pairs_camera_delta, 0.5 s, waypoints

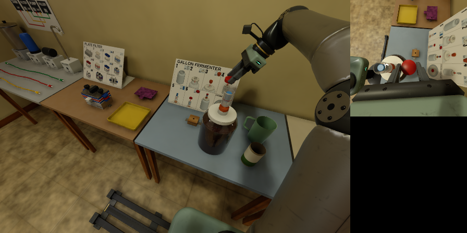R 227 -158 551, -50 51 70, 22 -71 67, 40. Base. Camera 649, 0 -69 -72

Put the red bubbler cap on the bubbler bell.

position x=-20 y=+27 z=-73 rotation rx=-0.2 ry=+4.2 rz=+4.8 grip=-10
